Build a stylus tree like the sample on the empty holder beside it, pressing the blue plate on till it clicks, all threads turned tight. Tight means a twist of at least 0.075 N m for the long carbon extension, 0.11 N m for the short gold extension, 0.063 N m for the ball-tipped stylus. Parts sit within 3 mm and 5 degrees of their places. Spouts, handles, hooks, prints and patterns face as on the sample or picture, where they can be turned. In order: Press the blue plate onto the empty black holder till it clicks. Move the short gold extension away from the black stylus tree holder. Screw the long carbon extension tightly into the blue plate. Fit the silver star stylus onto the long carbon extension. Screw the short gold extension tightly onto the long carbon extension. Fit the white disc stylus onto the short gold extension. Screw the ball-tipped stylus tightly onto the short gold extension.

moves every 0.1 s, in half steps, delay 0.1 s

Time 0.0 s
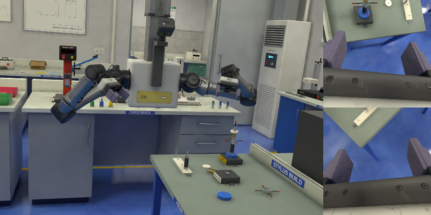C512 R458575644574557464459496409094e378608694 L590572700489562423401490506094e640585789

hold
R500496500 L500496500
R500484500e500484500 L500484500e500484500
R500470500e500468500 L500470500e500468500
R500456500e500458500 L500456500e501458499
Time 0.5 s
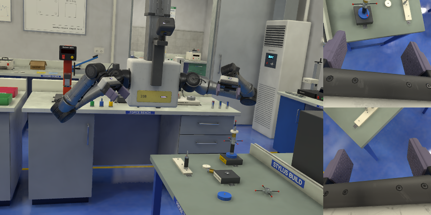C512 R458573644574557464459496409094e378607694 L590570700489562423401490506094e641584789

R500448500e503452494 L500448500e501456493
R500450500e501454496 L500450500e500456494
R501458499e500458500 L499458499e500458497
R500458500e500458500 L500458500e500456500
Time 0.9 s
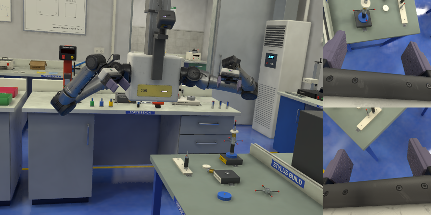C512 R458563644574557464458496409094e378597693 L590561700489562423401490506094e641575788

R500460500e499460501 L500460500e500458503
R500460500e499460501 L500460500e500460500
R500460500e500460500 L500458500e500460500
R500460500e500460500 L500460500e500460500
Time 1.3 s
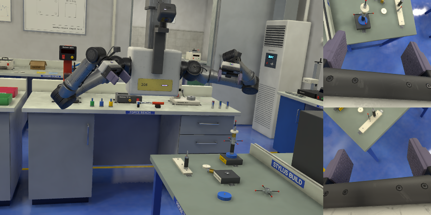C512 R458555644574557464459496409094e378588693 L590552700489563423401490506094e641566788

R500462500e500462503 L500464500e499462501
R500466500e499462504 L500466500e499460504
R500474500e497468506 L500474500e499464507
R500488500 L500486500e500482506
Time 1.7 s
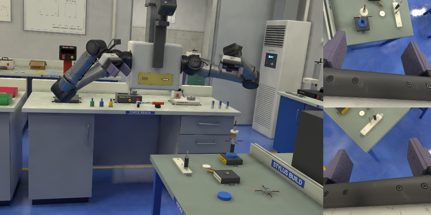C512 R458546644574557464459496409094e378580693 L590543700489563423401490506094e641558788

hold
hold
hold
hold
hold
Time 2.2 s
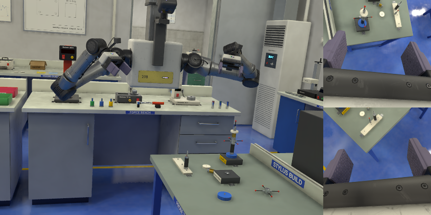C512 R458545644574557464459496409094e378578694 L590542700489562423401490506094e640555789

L500500500 B501500496
B503500487
B506500476
B508500466
B510501457
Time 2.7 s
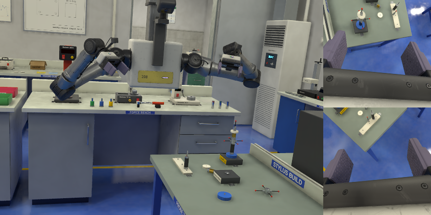C512 R453545644573557461455496411094e375578697 L587542695486563423401490510094e641555783

B513501449
B515501441
B517503434
B518504427
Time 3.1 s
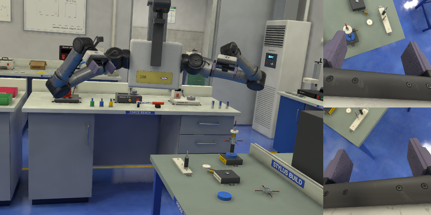C512 R435545646566557451443496418094e365578709 L575542677475563426403490524094e641555755

B519504423
B520506420
B520508418
B520509417
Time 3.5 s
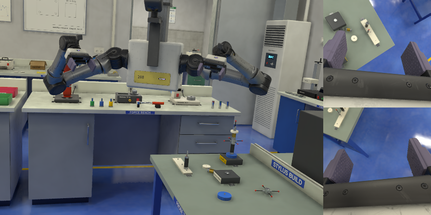C512 R409545653554557438426496433094e355578731 L552542653460563433411490545094e634555715

B519510418
B518511420
B517511423
B515511427
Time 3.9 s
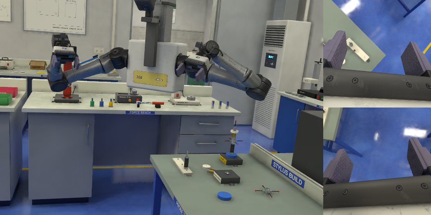C512 R389545665539557428414496450094e353578756 L529542635446563443423490562094e620555673

B512511433
B510510440
B509509449
B507508457
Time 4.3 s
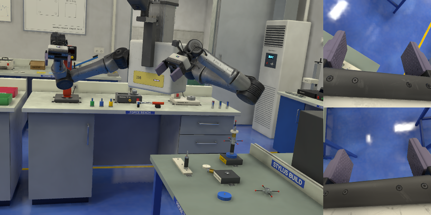C512 R372545684522557421404496471094e356578777 L501542622435563457439490579094e602555643

B505507466
B504505475
B502502486
hold
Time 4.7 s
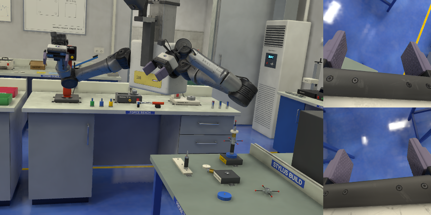C512 R367545693514557419402496480094e361578788 L489542619431563464447490584094e590555629

hold
hold
hold
hold
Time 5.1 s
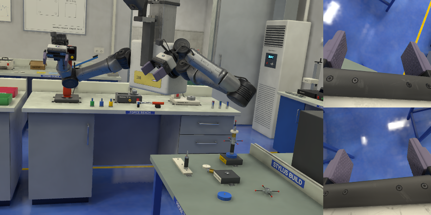C512 R366545695513557419402496482094e361578789 L487542619430563465448490585094e589555628

hold
L508498494500494500475
L518496484501488499500
L535502470501478496500
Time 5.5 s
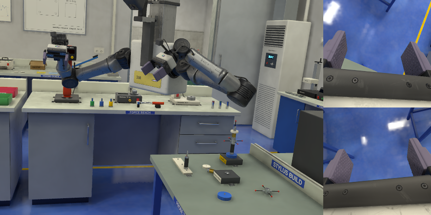C512 R366545695513557419402496482094e361578789 L488542618431562464447490584094e590555628

L549512459503468494500e523504520
L558520450503462494500
L559526449504460496500
L562530449504460496500
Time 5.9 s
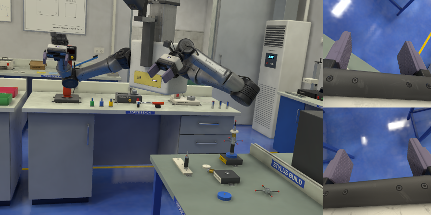C512 R366545694513557419402496482094e361577789 L497544610442565452431491571074e594556632

L564532450506460494500
L562534452506460494500
L559536452504458496500
L559538452504458496500
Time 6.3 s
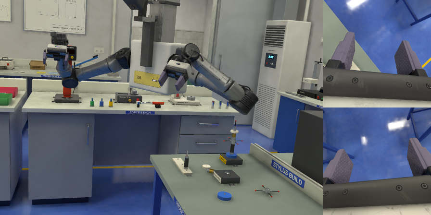C512 R366545695513557419402496482094e361577789 L510551599459569440413491549069e595566635

L559540455507460496500
L559540455507460496500
L558540456506460497500e500526514
L558542456506460497500
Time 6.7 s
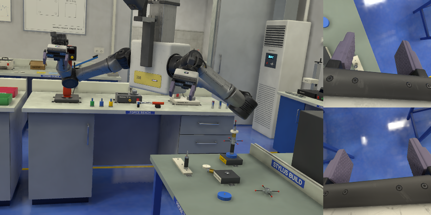C512 R366545695513557419402496482094e361577789 L522559589480573434403492521069e596572639

L557546458507458499500
L555546459506458497500
L555546462506460497500
L554548463506462500500
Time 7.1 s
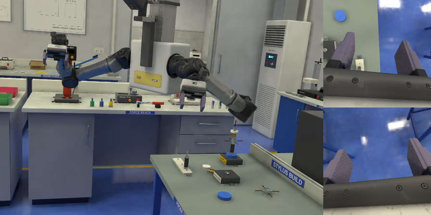C512 R366545695513557419402496482094e361577789 L534568580501576435401493491069e596576641

L552550462507460501500
L551552463507460501500e493510499
L549550465506460500500e490516499
L548554466506460500500e489514497
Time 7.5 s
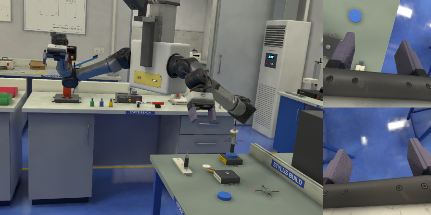C512 R366545695513557419402496482094e361577789 L545578572519579441408494462069e596578642

L547556467507460501500
L544558470507462501500
L542560472506462503500
L534564475506460506500
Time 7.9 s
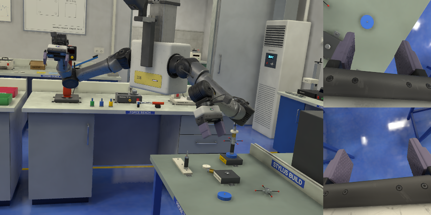C512 R367545694513557419402496482094e361577789 L556590565534581453422496437069e593580642

L525570477506460506500
L476504504500502503500 B500500500
B500500500
L470498507499506501500
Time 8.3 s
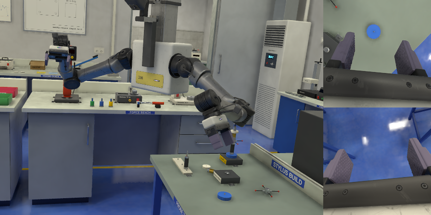C512 R369546694513557419402497482094e361577789 L564596561541582461434497425069e591582641

hold
L476504507
L484506504501500501500
Le506490500
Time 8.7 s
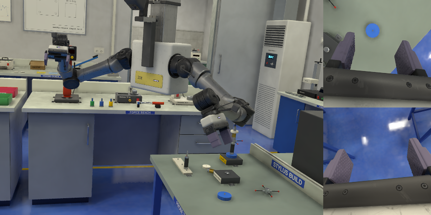C512 R368546694513557419402497482094e361578789 L563595561541582459432497427069e592581641

Le510482499
L490502501e513478499
Le510484499
hold
